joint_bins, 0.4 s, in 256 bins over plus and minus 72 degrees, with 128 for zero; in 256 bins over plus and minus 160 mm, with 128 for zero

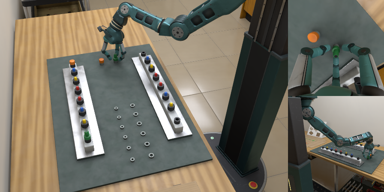R joints 52 39 64 29 -76 132, 456 -403 904, -1 1 -100, -100 9 1, 37, tips 0 -27 152, 24 14 152, -23 14 152. Torso joints 720. Base. Camera 922 845 1804, -34 -67 -66, -90 44 0

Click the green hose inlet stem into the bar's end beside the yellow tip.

128 128 126 128 130 127 65 128 128 128 128 128 128 128 128 128 128 128 128 128
